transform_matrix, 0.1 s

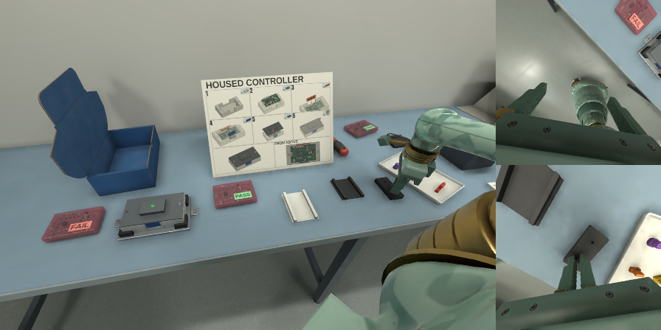R 214 -659 28, -1 0 -100, 35 -94 0, 8. L 456 242 243, 0 0 -100, 0 -100 0, 110. Base. Head -39 41. Camera 158 -53 495, 58 -47 -66, -63 -78 0
right matrix: 0.935 0.354 -0.009 0.214 0.354 -0.935 -0.005 -0.659 -0.010 0.001 -1.000 0.028; gripper: 0.008
left matrix: 1.000 0.000 -0.001 0.456 0.000 -1.000 0.000 0.242 -0.001 0.000 -1.000 0.243; gripper: 0.110
base: 0.000 0.000 0.000
head: -0.681 0.724

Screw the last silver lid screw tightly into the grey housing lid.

right matrix: 0.936 0.353 -0.008 0.214 0.353 -0.936 -0.005 -0.659 -0.009 0.002 -1.000 0.031; gripper: 0.007
left matrix: 1.000 0.001 0.000 0.456 0.001 -1.000 0.000 0.242 0.000 0.000 -1.000 0.242
head: -0.680 0.724
